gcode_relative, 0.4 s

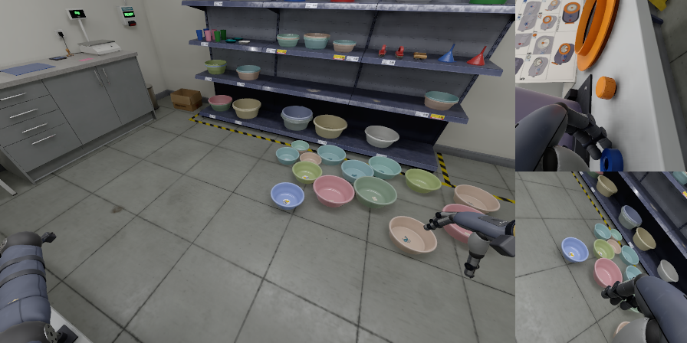R 348 -485 216, 0 0 -100, 100 0 0, 96, tips 15 -12 123, 21 106 124, 4 106 125, -13 107 122, -28 104 102. L 404 691 13, -52 11 -85, -4 -99 -10, 26, tips 15 -25 124, 24 -68 125, 6 -65 125, -10 -43 56, -22 -42 51. Base. Camera 134 -9 675, 76 -8 -65, -11 -99 0

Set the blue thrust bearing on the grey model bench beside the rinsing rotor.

T2 G91 G1 X0.3 Y-0.8 Z25.0 A0.1 B-0.4 C-1.2 S43.8
T2 M100 (thumb) -0.1 10.3 0.1
T2 M100 (index) 0.0 -10.8 0.1
T2 M100 (middle) -0.3 -13.0 -0.1
T2 M100 (ring) 0.1 2.3 4.1
T2 M100 (little) -0.4 1.0 4.1
